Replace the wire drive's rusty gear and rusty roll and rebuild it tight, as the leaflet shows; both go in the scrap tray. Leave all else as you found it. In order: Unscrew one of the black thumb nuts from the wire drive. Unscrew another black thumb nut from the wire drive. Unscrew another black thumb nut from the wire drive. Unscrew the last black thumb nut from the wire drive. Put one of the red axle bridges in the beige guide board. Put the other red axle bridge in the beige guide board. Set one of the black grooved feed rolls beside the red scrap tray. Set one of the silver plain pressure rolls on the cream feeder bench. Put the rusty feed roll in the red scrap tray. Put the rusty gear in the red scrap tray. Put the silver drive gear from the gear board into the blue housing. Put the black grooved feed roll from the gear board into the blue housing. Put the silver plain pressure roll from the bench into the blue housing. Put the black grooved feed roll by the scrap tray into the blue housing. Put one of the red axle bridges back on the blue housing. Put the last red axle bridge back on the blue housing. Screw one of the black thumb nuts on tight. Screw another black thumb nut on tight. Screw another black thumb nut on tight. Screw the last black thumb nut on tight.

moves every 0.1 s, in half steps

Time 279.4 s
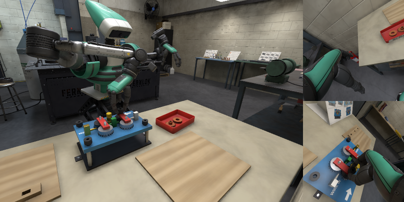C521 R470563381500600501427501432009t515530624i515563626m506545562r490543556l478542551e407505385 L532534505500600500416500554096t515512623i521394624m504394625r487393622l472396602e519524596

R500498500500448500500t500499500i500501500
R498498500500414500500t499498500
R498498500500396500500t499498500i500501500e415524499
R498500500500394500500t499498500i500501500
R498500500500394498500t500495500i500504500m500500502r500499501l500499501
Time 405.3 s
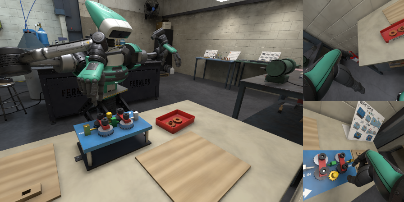C521 R451551376500600501499501400018t514524625i515570626m506543573r490539564l479539559e371521389 L532534506500600500416500554096t515512623i521394624m504394625r487393622l472396602e519523596

R485478528500404500500e430580540
R485478528500412500500m500500501r500501501e444564540
R480472534500434500500m500500501r500501501e461544533
R475462547500466500500r500501501e480516518
R474456553e491492507
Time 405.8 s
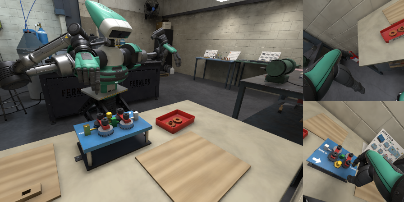C521 R445542385500600500553500415018t514524625i515570626m506543574r490540565l479539559e358536398 L532534506500600500416500554096t515512623i521394624m504394625r487393622l472396602e519523596

R477462549r500500501e500488498
R483474532
R493484513502500502500
hold
hold
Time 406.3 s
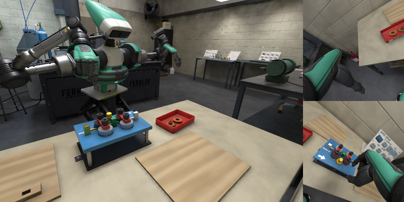C521 R443537391500600501554501416018t514524625i515570626m506543574r490540566l479539559e358534398 L532534506500600500416500554096t515512623i521394624m504394625r487393622l472396602e519523596

hold
hold
hold
hold
hold
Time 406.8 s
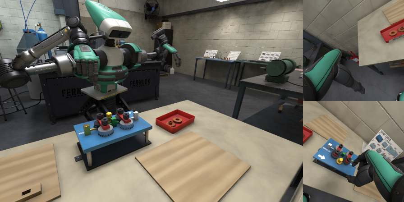C521 R443537391500600501553501415018t514524625i515570626m506543574r490540566l479539559e359534397 L532534506500600500416500554096t515512623i521394624m504394625r487393622l472396602e519523596

hold
hold
hold
hold
hold
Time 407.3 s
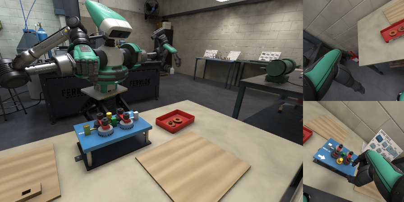C521 R443537391500600501553501415018t514524625i515570626m506543574r490540566l479539559e359534397 L532534506500600500416500554096t515512623i521394624m504394625r487393622l472396602e519523596

done
